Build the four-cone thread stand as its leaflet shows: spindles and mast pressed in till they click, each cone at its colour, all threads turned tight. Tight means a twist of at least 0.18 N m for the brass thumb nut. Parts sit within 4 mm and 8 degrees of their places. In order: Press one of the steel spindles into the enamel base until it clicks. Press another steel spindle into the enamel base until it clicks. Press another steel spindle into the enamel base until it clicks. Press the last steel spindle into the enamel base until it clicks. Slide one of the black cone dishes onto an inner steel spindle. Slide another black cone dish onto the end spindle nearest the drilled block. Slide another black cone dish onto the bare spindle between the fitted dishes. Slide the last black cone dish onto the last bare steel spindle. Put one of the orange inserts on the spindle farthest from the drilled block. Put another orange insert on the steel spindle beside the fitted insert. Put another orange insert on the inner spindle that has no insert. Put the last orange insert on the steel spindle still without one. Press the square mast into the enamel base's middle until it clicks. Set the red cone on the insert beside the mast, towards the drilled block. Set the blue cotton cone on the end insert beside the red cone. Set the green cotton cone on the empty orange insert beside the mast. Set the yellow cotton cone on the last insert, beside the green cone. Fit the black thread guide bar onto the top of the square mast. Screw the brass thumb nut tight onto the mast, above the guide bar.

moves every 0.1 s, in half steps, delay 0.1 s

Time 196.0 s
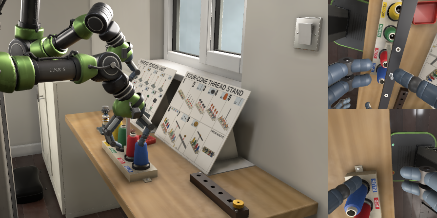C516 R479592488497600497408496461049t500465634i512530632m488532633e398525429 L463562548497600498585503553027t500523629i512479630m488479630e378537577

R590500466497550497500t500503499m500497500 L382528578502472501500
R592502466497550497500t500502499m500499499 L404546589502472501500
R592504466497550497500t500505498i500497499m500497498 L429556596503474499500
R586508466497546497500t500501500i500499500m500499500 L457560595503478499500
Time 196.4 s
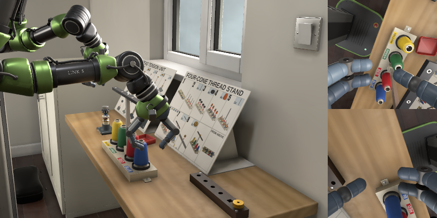C516 R496592481497600496400497492040t500470630i512528631m488528631e403531444 L442566561498600499574502567027t500523629i512479630m488479630e355525589

R577510467499542497500 L479558590503482497500
R574512469499542497500t500499501 L495552581503486497500
R581514469499546496500 L506542570503490497500
R586516466499548496500 L510530552501494498500
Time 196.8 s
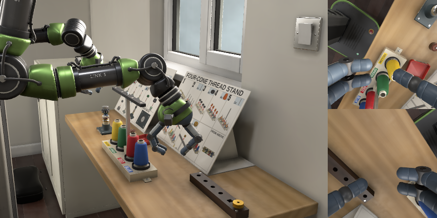C516 R510594475497600496402498520038t500472629i512527631m488527631e413536453 L436577578499600499565501576027t500523629i512479630m488479630e339518567

R588518465499550496500 L509516530501496498500
R588520465499550497500
R586524466499552497500
R584526465501552496500
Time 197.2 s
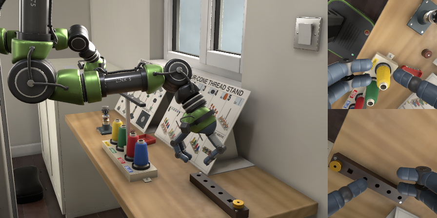C516 R526597469498600497413499549038t500472629i512527631m488527631e428539459 L438581585500600500563500578027t500523629i512479630m488479630e343519553

R582530465501552496500
R576532465501552496500
R568534468501550496500
R556536473501544496500
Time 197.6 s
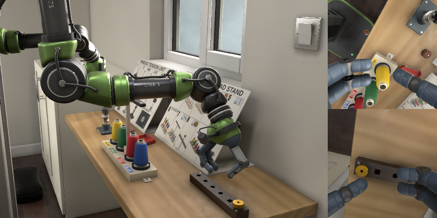C516 R541603463499600499433500575038t500472629i512527631m488527631e445540463 L438581585500600500563500578027t500523629i512479630m488479630e342519553

R543536481501536498500
R528534486501528498500
R515532494500518500500
R504524495498510499500
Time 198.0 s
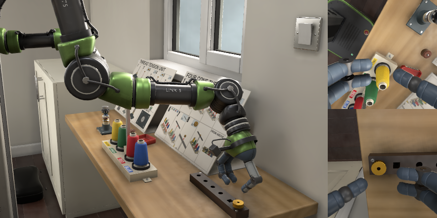C516 R550610459500600500453500588038t500472629i512527631m488527631e457538464 L438581585500600500563500578027t500523629i512479630m488479630e342519553

R501514498
hold
hold
hold
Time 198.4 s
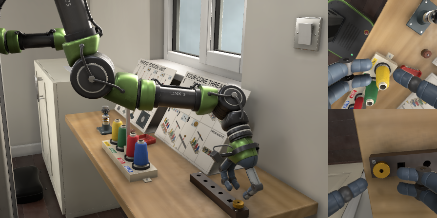C516 R550613458500600499457500590038t500472629i512527631m488527631e460538464 L438581585500600500563500578027t500523629i512479630m488479630e342519553

R498514499
R498530499503502499500
R496538499
R498534499t500504500i500496500m500495500
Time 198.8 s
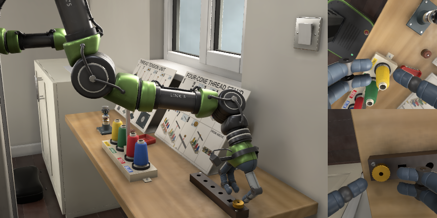C516 R550616458500600500458500591038t500472629i512527631m488527631e460537464 L438581585500600500563500578027t500523629i512479630m488479630e342519553

R498526499t500505500i500495500
R498520499t500505500i500495500m500495500
Rt500505500i500495500m500495500
Rt500500501i500495500m500495500
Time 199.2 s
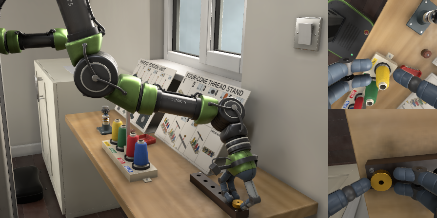C516 R550621458500600501458500591028t500477629i512522631m488522631e462537464 L438581585500600500563500578027t500523629i512479630m488479630e342519553

R498500499t500499500i500495500m500495500
Ri500495500m500495500
Ri500495500m500495500
Ri500501500m500495500
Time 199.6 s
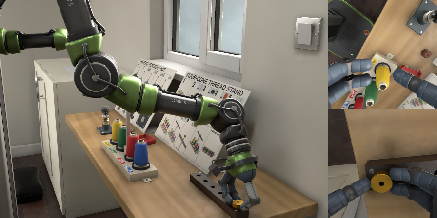C516 R550622458500600501458500591023t500476630i512517631m488516631e462537464 L438581585500600500563500578027t500523629i512479630m488479630e342519553

Ri500499500m500499500
Rt500505498i500497498m500498498
Rt500508497i500495498m500497498
R498494499t500505498i500497499m500498498
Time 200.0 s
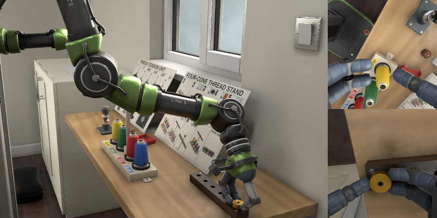C516 R550622458500600501458500591021t500477629i512516630m488514631e462537464 L438581585500600500563500578027t500523629i512479630m488479630e342519553

R497474503500494500500t500504498i500496498m500497498
R494450511500488500500t500505498m500496498
R482420534500474500500i500495497
R466400556498462499500i500495498
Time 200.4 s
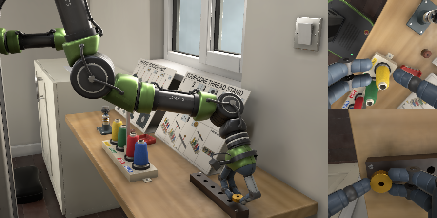C516 R550616459500600500454500589020t500478629i512516630m488514630e460538464 L438581585500600500563500578027t500523629i512479630m488479630e342519553

R450390578498452499500t500506497i500494498m500496498
R440390587497450501500t500507497m500495498
R432394593499450502500t500508496i500493497
R427400595499450502500m500494497
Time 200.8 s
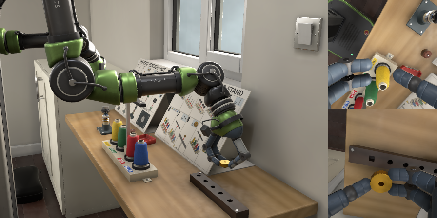C516 R541597473501600499431501572019t500478629i512515631m488513630e447540464 L438581585500600500563500578027t500523629i512479630m488479630e342519553

R420406597499450502500t500508496i500492496
R416410596499448502500
R412414596501448503500
R407420597501448503500
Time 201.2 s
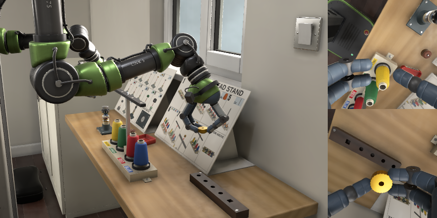C516 R527580490501600498412502547018t500479628i512515630m488513630e437540461 L438581585500600500563500578027t500523629i512479630m488479630e342519553

R402426600501448503500
R398432600501448504500
R394440599501446504500
R391448600501446503500
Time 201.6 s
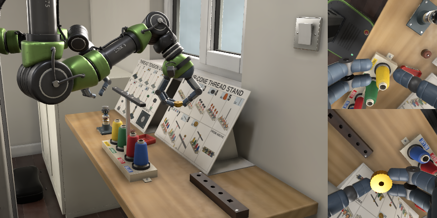C516 R510567508501600498401501517018t500479628i512515630m488513630e433540457 L438581585500600500563500578027t500523629i512479630m488479630e342519553

R389458601501444503500
R386468603501442503500
R384480604503440503500
R385494600503438503500
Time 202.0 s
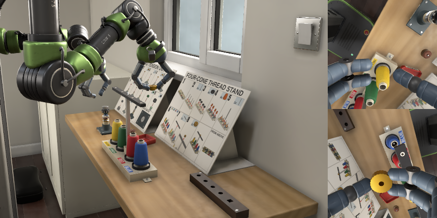C516 R490560527501600498402501481018t500479628i512515630m488513630e435540455 L438581585500600500563500578027t500523629i512479630m488479630e342519553

R399508590503440503500
R417520575503446503500
R449530550503462503500
R474532525503478503500
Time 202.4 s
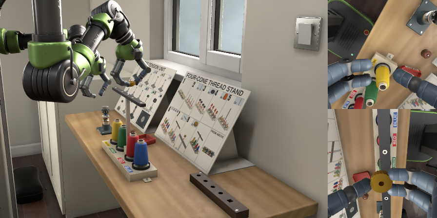C516 R473561542501600499414501448018t500479628i512515630m488513630e437540457 L438581585500600500563500578027t500523629i512479630m488479630e342519553

R491524507501490503500
Rt500506498m500496499
Rt500505499i500493497m500497499
hold
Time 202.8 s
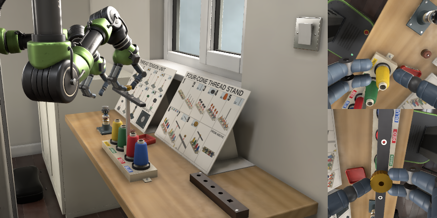C516 R471565544500600499418500443019t500478629i512515630m488513630e437540456 L438581585500600500563500578027t500523629i512479630m488479630e342519553

R500500500i500494497
hold
hold
hold
R501500498
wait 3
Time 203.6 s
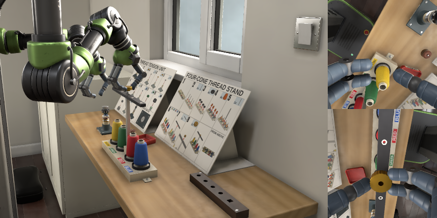C516 R471565544500600500418500443019t500478629i512515630m488513630e437540456 L438581585500600500563500578027t500523629i512479630m488479630e342519553

R499500497
R499504497
R499508497
R500512500
R500512500
R500510500
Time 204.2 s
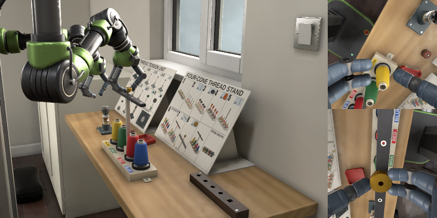C516 R471566544500600500418500443019t500478629i512515630m488513630e437540456 L438581585500600500563500578027t500523629i512479630m488479630e342519553

Rt500506497
hold
Rt500507496i500493496m500496498
R501502498t500508496i500492496m500495498
hold
R501502498t500505498i500495498m500497499
R501502498500498500500t500501500i500499500m500499500
Rt500498500i500501500m500501500
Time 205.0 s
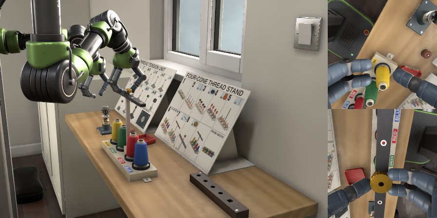C516 R471567544500600500418500443019t500478629i512515630m488513630e437540455 L438581585500600500563500578027t500523629i512479630m488479630e342519553

Rt500497500i500503500m500503500
R494502498t500496500i500504500m500504500
R481502500t500496500i500504500m500505500
R476502496500502500500
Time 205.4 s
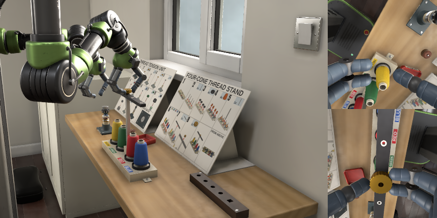C516 R471568544500600499418500442025t500475629i512518630m488516630e437540455 L438581585500600500563500578027t500523629i512479630m488479630e342519553

R489500483m500502500
R504500470
R516500461
R525500471t500505499
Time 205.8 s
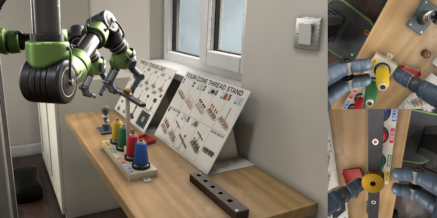C516 R469568542500600500418500443034t500468630i512520630m488519630e436540453 L438581585500600500563500578027t500523629i512479630m488479630e342519553

R540500499t500506498
R541500529t500505498
R522500548t500502500i500503500m500505500
R495500551t500502501 L501500503
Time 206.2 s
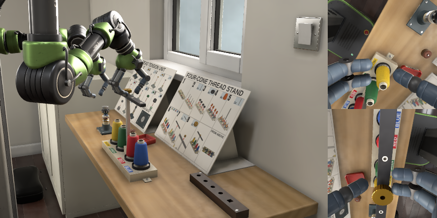C516 R475568541500600499418499443030t500474628i512521630m488521631e436540454 L438580584500600500563500578027t500523629i512479630m488479630e342519553

R480500552
R470500532m500493498
R461498497
R466500465i500491498m500498500
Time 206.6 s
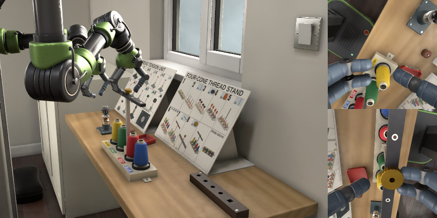C516 R472568548500600499418500443035t500475629i512531632m488525630e438540460 L438580585500600500563500578027t500523629i512479630m488479630e343519553

R483500452i500495499
R504500453i500499500m500501500
R516500455t500502499m500501500
R526502467t500506498
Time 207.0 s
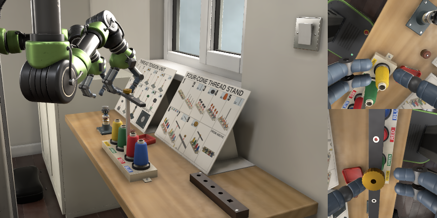C516 R469568543500600500418500443036t500470631i512523630m488523630e436540453 L438581585500600500562500578027t500523629i512479630m488479630e343519553

R540502499t500508497
R541500529t500506498
R520498547t500501500
R493498551
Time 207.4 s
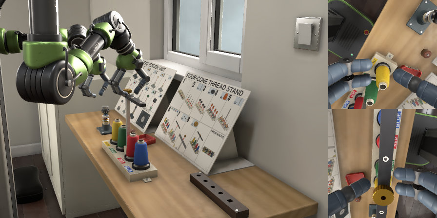C516 R475568541500600499418500443030t500476629i512523630m488524630e436540454 L438580585500600500563500578027t500523629i512479630m488479630e343519553

R476498551t500498501m500495499
R469500529m500492498
R461500495m500494499
R466500465i500492498m500498500
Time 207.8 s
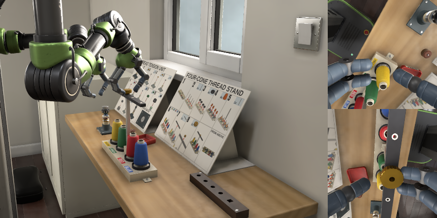C516 R472568548500600499418500443035t500475629i512530632m488525630e438540460 L438580585500600500563500578027t500523629i512479630m488479630e343519553

R485500452
R503500454i500499500m500501500
R516502455
R526502469t500506498
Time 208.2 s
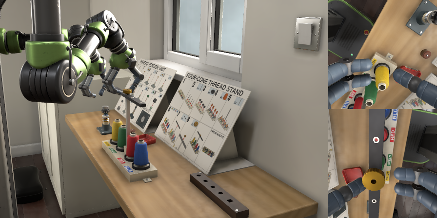C516 R469568543500600500418500443036t500470631i512523630m488523630e436540453 L438581585500600500562500578027t500523629i512479630m488479630e343519553

R540502499t500508497
R540498531t500507498
R520498547t500501500
R493498551
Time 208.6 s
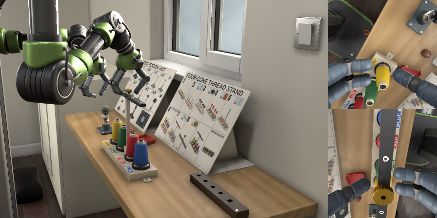C516 R475568541500600499418500443030t500476629i512523631m488524630e436540454 L438580585500600500563500578027t500523629i512479630m488479630e343519553

R477500549t500498501
R469500529m500492498
R461500495
R466500465i500492498m500499500
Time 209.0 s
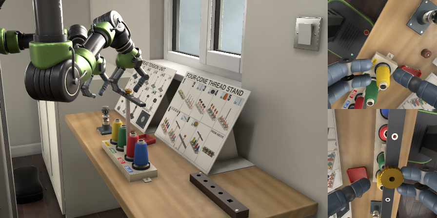C516 R472568548500600499418500443035t500475629i512530632m488525630e438540460 L438580585500600500563500578027t500523629i512479630m488479630e343519553

R485500452
R503500454i500499500
R516502455
R526502467t500506498i500501500
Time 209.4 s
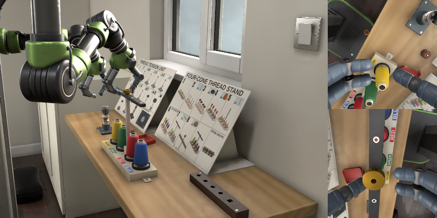C516 R469568543500600500418500443036t500470631i512523630m488523630e436540453 L438581585500600500562500578027t500523629i512479630m488479630e343519553

R540502499t500508497
R541498529t500506498
R520498547t500501499
R493500551t500499500
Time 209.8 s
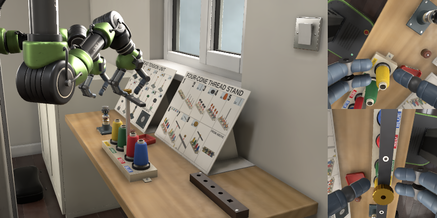C516 R475568541500600499418500443030t500476629i512524631m488524630e436540454 L438580585500600500563500578027t500523629i512479630m488479630e343519553

R476500551t500498501
R469500529m500492498
R461498495i500494499
R466500465i500491498m500499500
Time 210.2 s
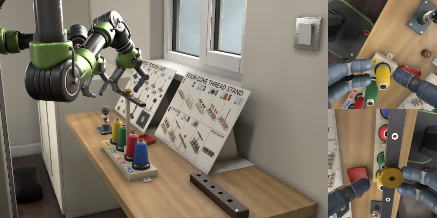C516 R472568548500600499418500443036t500475629i512531632m488525631e438540460 L438580585500600500563500578027t500523629i512479630m488479630e343519553

R485500452i500495499
R504500453i500499500
R516502455t500502499
R526502469t500506498i500501500
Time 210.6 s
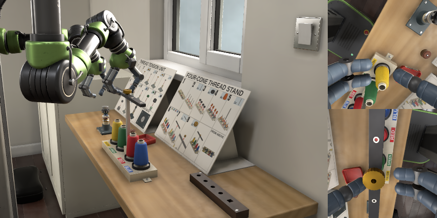C516 R469568543500600500418500443036t500470631i512523630m488524631e436540453 L438581585500600500562500578027t500523629i512479630m488479630e343519553

R540502499t500508497
R541498529t500506498
R520498547t500501500
R493500551
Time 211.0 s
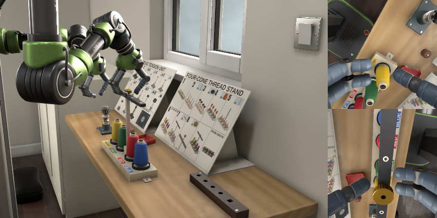C516 R475568541500600499418500443030t500476629i512524630m488524631e436540454 L438580585500600500563500578027t500523629i512479630m488479630e343519553

R476500551t500498501
R469500529m500492498
R461498495t500499500i500494499m500494498
R466500465i500492498m500498499
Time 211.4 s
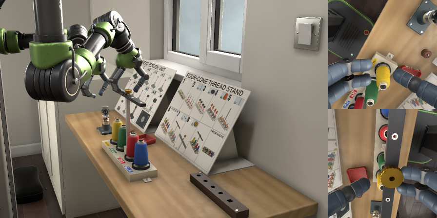C516 R472568548500600499418500443036t500475630i512531632m488525631e438540460 L438580585500600500563500578027t500523629i512479630m488479630e343519553

R485500452m500501500
R501500460i500499500
R505502472
Rt500506498
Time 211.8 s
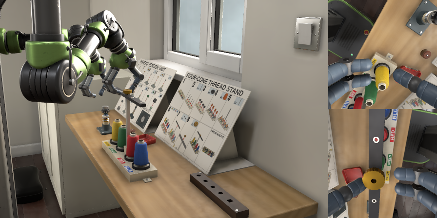C516 R469568543500600500418500443036t500470631i512523630m488524630e436540453 L438581585500600500562500578027t500523629i512479630m488479630e343519553

Rt500508498
Rt500509498
R496502494500500500500t500510497
Rt500511497
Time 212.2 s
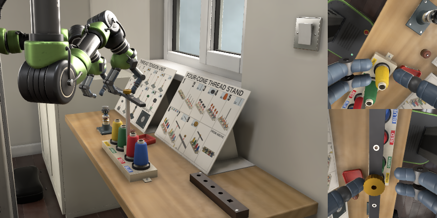C516 R470568542500600500418500443037t500469631i512523631m488524630e436540452 L438581585500600500563500578027t500523629i512479630m488479630e343519553

R494502494t500512496
R496502486t500512496
R504502476t500513496
R516500478
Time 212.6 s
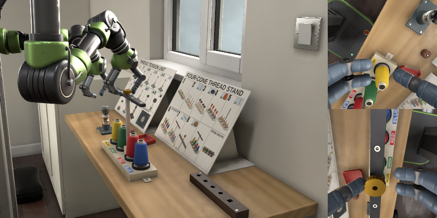C516 R470568541500600500418500443035t500471631i512524631m488524630e436539452 L438581585500600500563500578027t500523629i512479630m488479630e343519553

R534500501t500512495
R536498529
R520500547t500501499
R495500551t500494502
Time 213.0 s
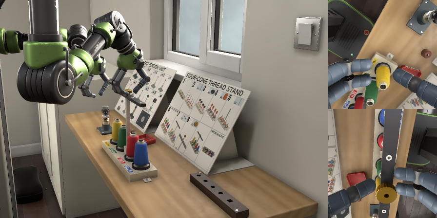C516 R475568542500600500418500443024t500483626i512524631m488526631e436540454 L438580585500600500563500578027t500523629i512479630m488479630e343519553

R479500550t500492503m500495499
R469500529m500492499
R460500495
R466500465i500491498m500498500
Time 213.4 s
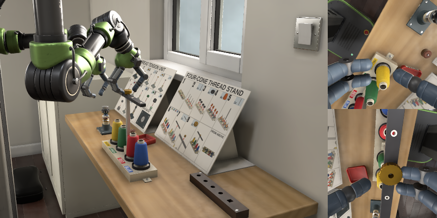C516 R472568548500600500418500443033t500476629i512529632m488524631e438540459 L438580585500600500563500578027t500523629i512479630m488479630e343519553

R485500452m500501500
R506500453i500499500m500501500
R516502455t500502500i500501500
R526502467
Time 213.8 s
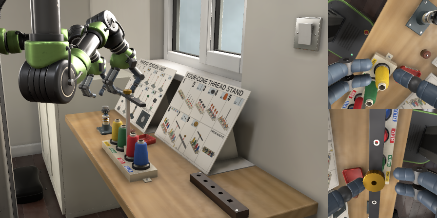C516 R470568542501600500418500442037t500469631i512523631m488524631e436540453 L438581585500600500562500578027t500523629i512479630m488479630e343519553

R539500499t500507498
R540498531t500506498
R520500547t500502499
R495500551t500499500
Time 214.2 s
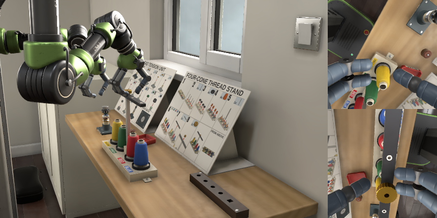C516 R476568542500600500418500443032t500476629i512524631m488526631e436540454 L438580585500600500563500578027t500523629i512479630m488479630e343519553

R477500549
R469500529m500492498
R460500495i500494499m500494499
R466500465i500492498m500498500
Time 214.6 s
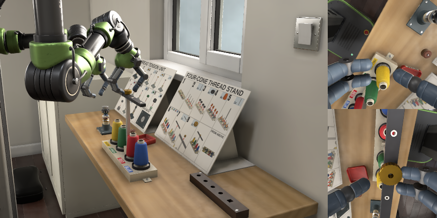C516 R472568548500600500418500443034t500475629i512529632m488524631e438540459 L438580585500600500563500578027t500523629i512479630m488479630e343519553

R485500452m500501500
R505498455i500499499m500501500
R518500455
R526502469t500506499i500501500
